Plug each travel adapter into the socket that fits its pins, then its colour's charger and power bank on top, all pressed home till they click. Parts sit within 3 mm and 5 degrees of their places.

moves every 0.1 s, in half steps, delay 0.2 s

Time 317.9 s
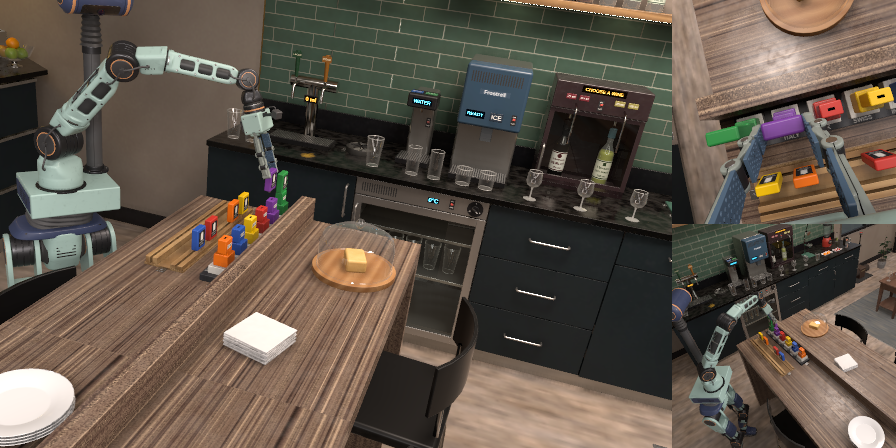C523 R469659716532594491471500404049e359586705

hold
R500502500
hold
hold
R502506498
R502514498
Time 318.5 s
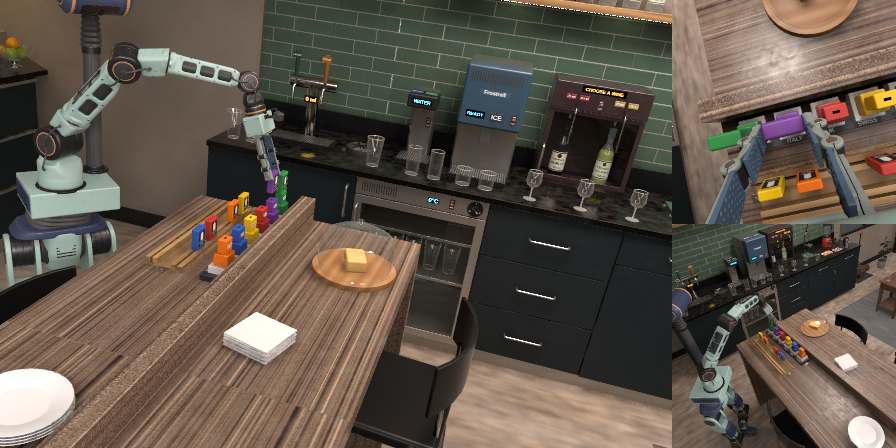C523 R470661716532594491471500404049e361587705

R502516498
R500512498
R500508500
R500506500
R500508500
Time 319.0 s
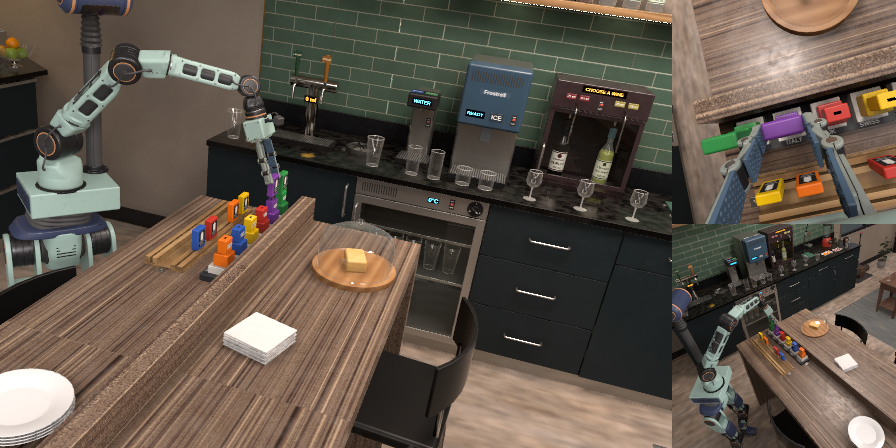C523 R470664716532594491471500404049e361588705

R500508500
R500508500
R500508500
hold
hold
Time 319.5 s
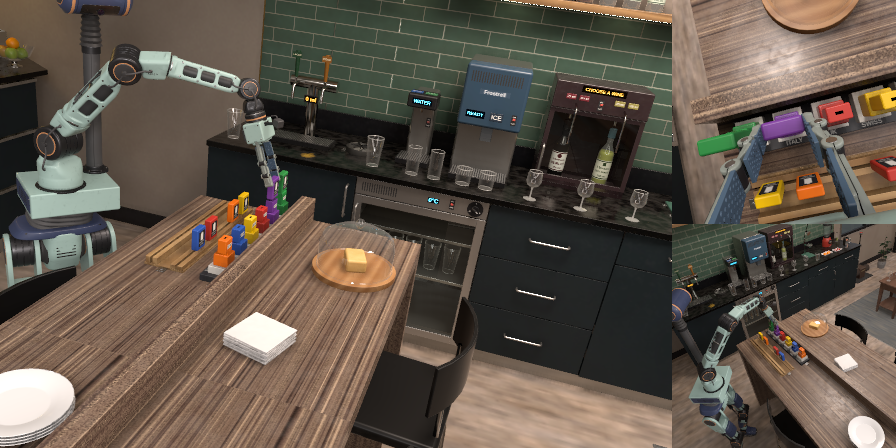C523 R470666716532594491471501404049e362588705

hold
R500504500
R500510500
R500516500
R500522498
R502532498501500504500
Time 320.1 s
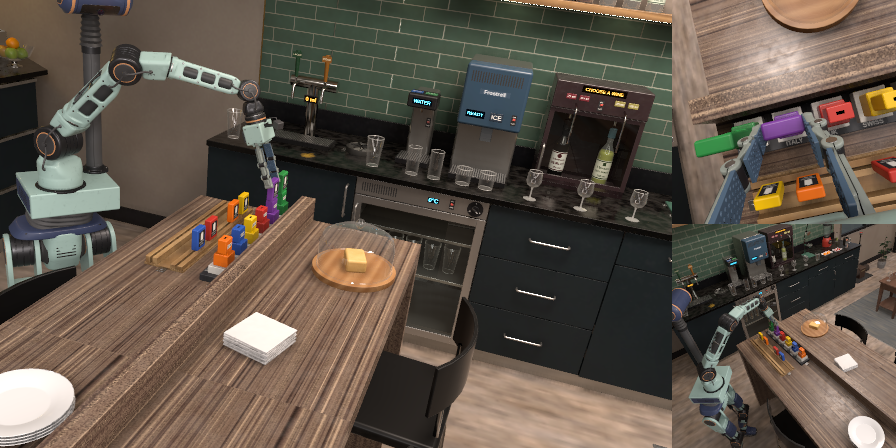C523 R470667716533594491471500404049e362588705

R504542497
R504548497
R504552497
hold
hold
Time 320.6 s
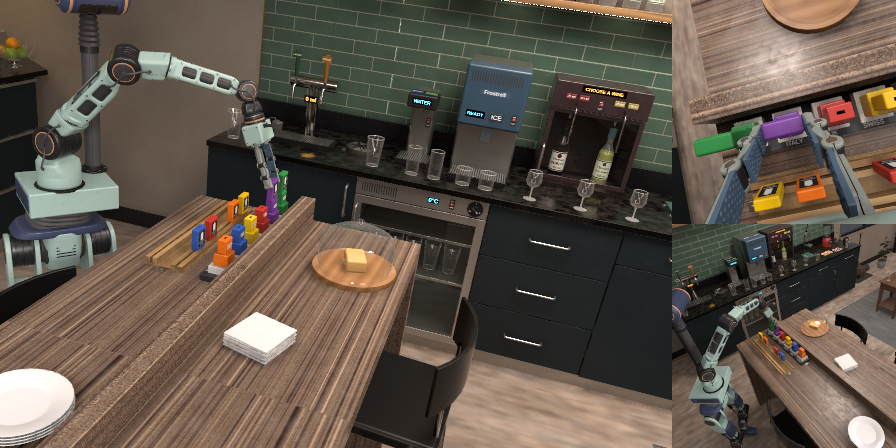C523 R470667716534594490472500404049e362588705

R503544496
R503536496
R501522496
R502510498501500504500
R500500498
R500494498
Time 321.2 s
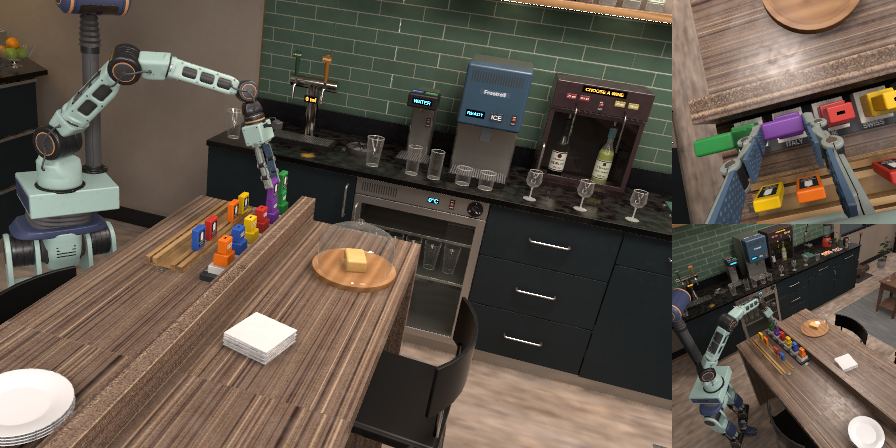C523 R470667716534594490472500404049e362588705

hold
hold
R498494498500500500500
hold
R498494498500500500513
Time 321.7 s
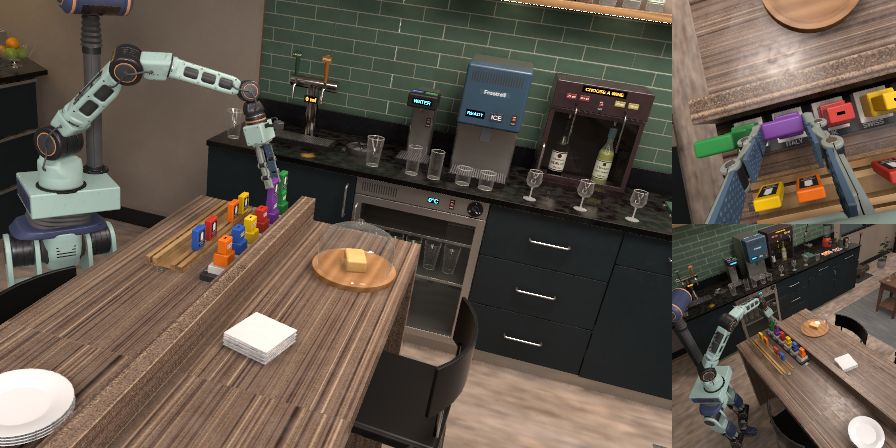C523 R470667716533594490472500404049e362588705

hold
hold
hold
hold
hold
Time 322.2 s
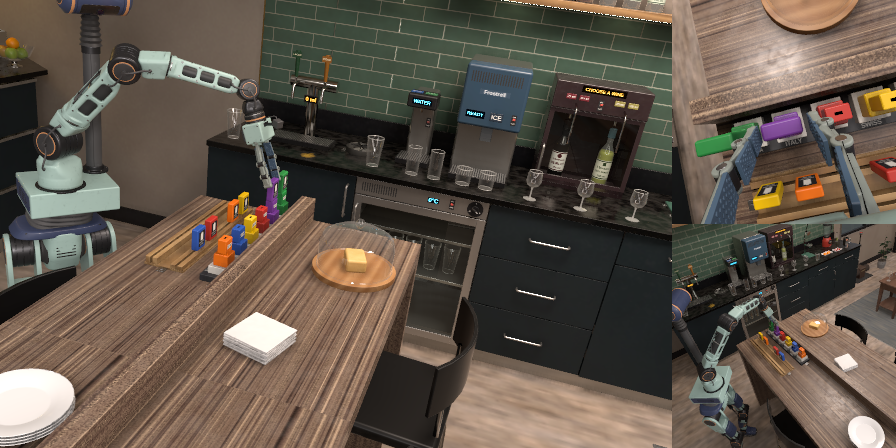C523 R470666716533594491471500404062e361588705

hold
R500490500
R498478500
R494462501
R488450498500500502500
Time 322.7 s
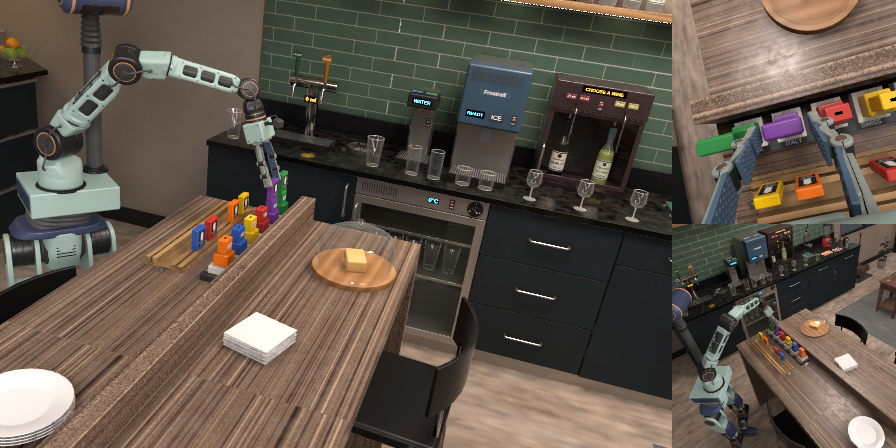C523 R470665716533594491472500404062e361588705

R476450487501500504500
R462462473501500504500
R446482457503500506500e456474476
R430502447503500508500e450472472
R424520442501502510500e446472477
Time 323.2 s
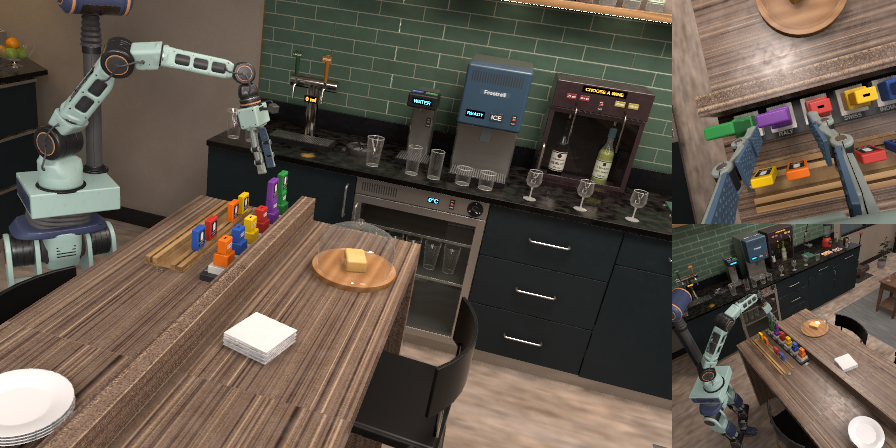C523 R462654710530595491472500404062e353582703

R424530444501500510500e447476483
R426538443503500510500
R428544443503500510500
R433550449501500508500
R435560452501500508500
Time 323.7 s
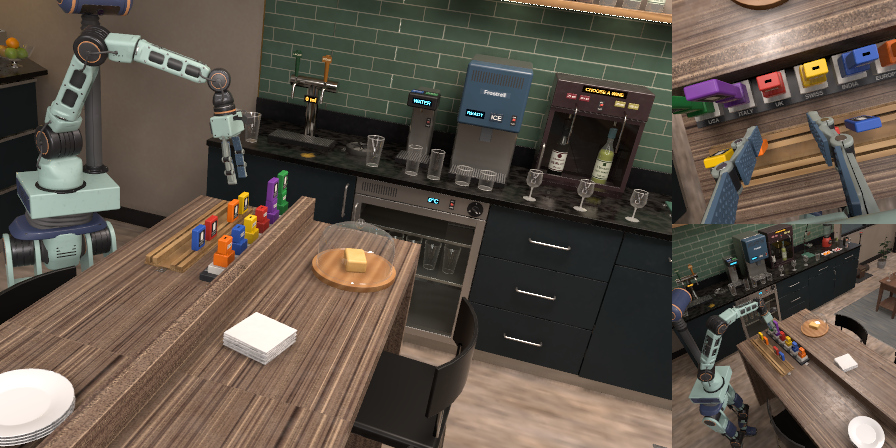C523 R443661696523597494471501404062e341576699

R446564461501500508500
R462562471501502506500
R477548481501502504500
R487534490501500504500
R493518495
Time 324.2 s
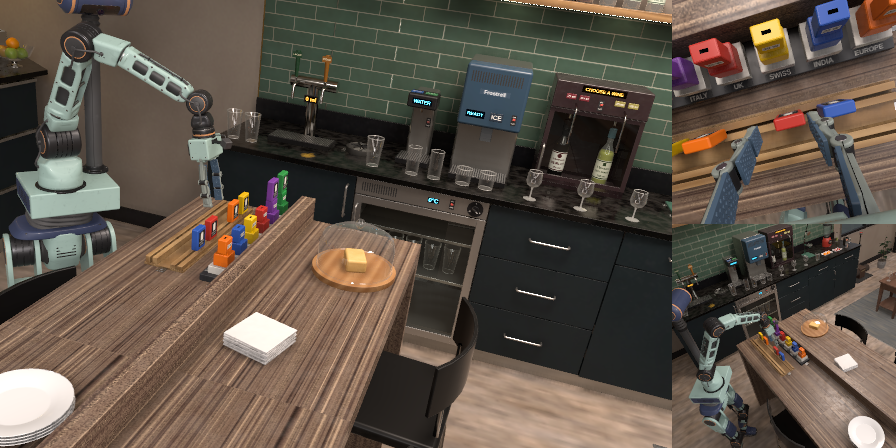C523 R429677685518598495471500404062e335575696

hold
hold
hold
R502512502
R504526503
R502542502
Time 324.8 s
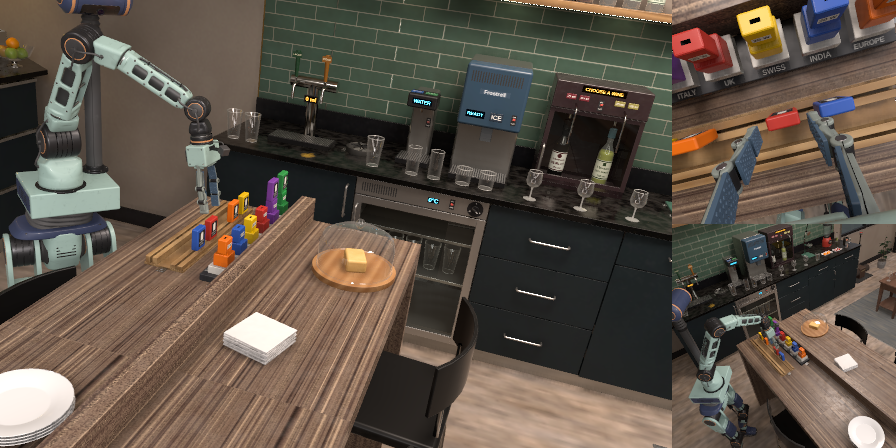C523 R428680685516599495471500404062e335575695

R500550500
R500542500
R502524500
hold
R500502500
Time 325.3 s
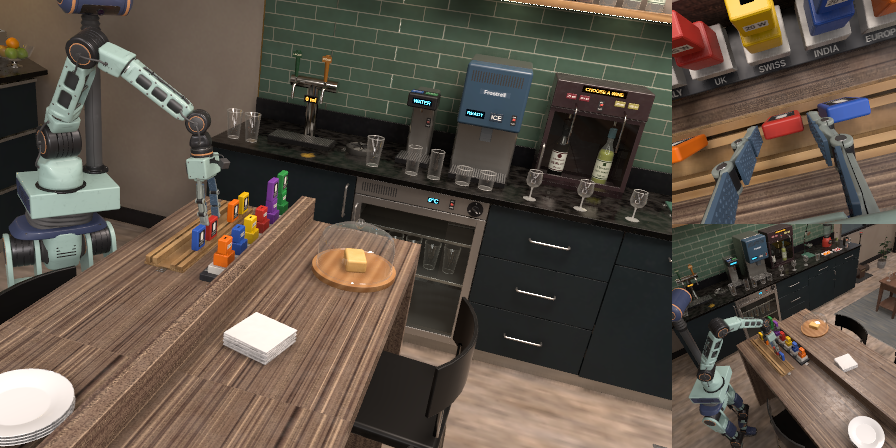C523 R428690685516599495471500404062e339578693

R500500500500500500460
R500500500500500500460
R500500500500500500460
R500500500500500500460
R500500500500500500490
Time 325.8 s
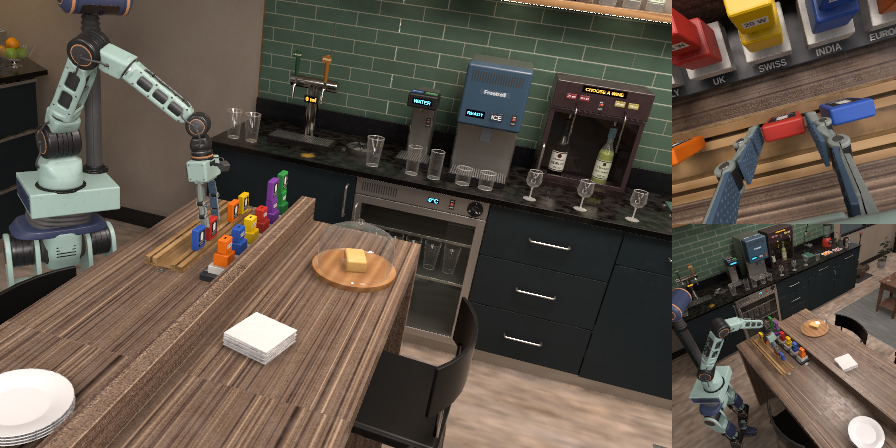C523 R428691685516599495471500404053e340578692

R500500500500500500490
R500500500500500500490
hold
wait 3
R500492500
R500480500
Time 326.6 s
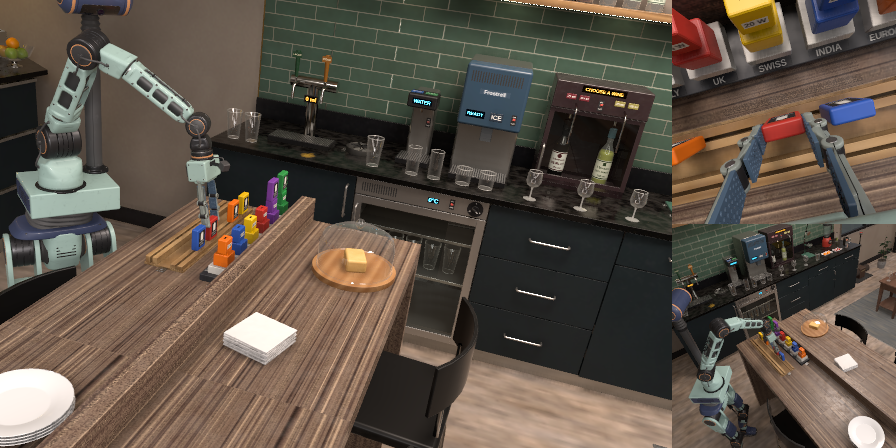C523 R428691685516599495471500404049e340578692

R504460501
R509442505
R523426509
R540416513
R559418516
